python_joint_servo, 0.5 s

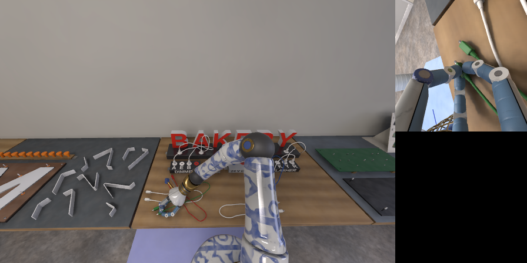R joints 13 47 42 122 41 30 47, 336 316 20, -31 69 -66, 28 -60 -75, 5, tips 0 -7 144, 12 4 145, -12 4 145. Torso joints 522. Base. Camera 28 149 715, 82 -2 -58, -2 -100 0
arm.servo_j([0.232, 0.828, 0.730, 2.130, 0.712, 0.527, 0.823])
arm.gripper.move(0.005)
arm.move_thumb(0.000, -0.007, 0.144)
arm.move_index(0.012, 0.004, 0.145)
arm.move_middle(-0.012, 0.004, 0.145)
torso.move(0.522)
base.move(0.000, 0.000, 0.000)

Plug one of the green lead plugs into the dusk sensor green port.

arm.servo_j([0.247, 0.707, 0.754, 2.138, 0.725, 0.614, 0.891])
arm.gripper.move(0.000)
arm.move_thumb(0.000, -0.005, 0.143)
arm.move_index(0.003, 0.001, 0.141)
arm.move_middle(-0.002, 0.002, 0.141)
